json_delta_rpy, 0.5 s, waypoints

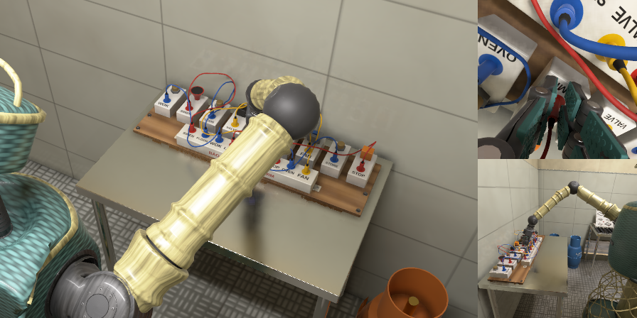R 908 -136 932, 31 12 -94, -37 93 0, 12. Base. Camera -319 -665 2198, 62 30 -72, 47 -88 4

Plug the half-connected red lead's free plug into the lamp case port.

{"arm": {"position": {"x": -2.7, "y": -1.6, "z": 8.7}, "rotation": {"roll": -0.1, "pitch": 0.0, "yaw": -0.1}, "grip": 0.20}}
